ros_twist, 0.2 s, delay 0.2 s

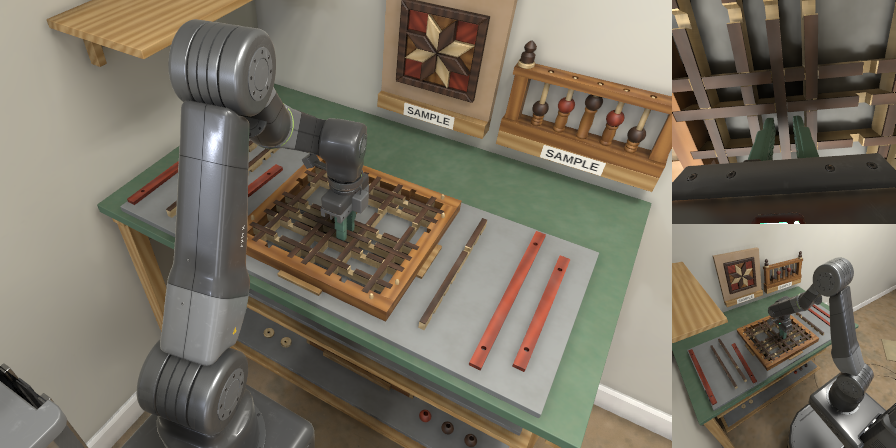R 529 31 870, 0 0 -100, 100 0 0, 22. Base. Camera -165 -384 1661, 61 39 -69, 53 -85 -1

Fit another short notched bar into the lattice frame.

twist: {linear: {x: 0.064, y: -0.153, z: 0.050}, angular: {x: 0.00, y: -0.01, z: -1.05}}
gripper: {position: 0.022}
cmd_vel: {linear: {x: 0.000, y: 0.000}, angular: {z: 0.00}}
